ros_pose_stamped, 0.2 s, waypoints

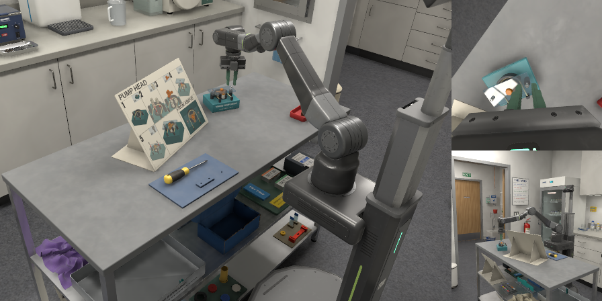R 761 -183 111, 0 0 -100, -58 -82 0, 20. Base. Camera -496 1096 901, 59 -60 -54, -68 -73 6
pose: {position: {x: 0.7607, y: -0.1826, z: 0.1106}, orientation: {x: 0.953, y: -0.303, z: -0.001, w: 0.001}}
gripper: {position: 0.0198}
base: {forward: 0.0000, left: 0.0000, turn_left: 0.000}

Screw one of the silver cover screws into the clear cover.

pose: {position: {x: 0.7598, y: -0.1821, z: 0.1066}, orientation: {x: 0.952, y: -0.305, z: -0.001, w: 0.001}}
base: {forward: 0.0001, left: 0.0000, turn_left: 0.000}
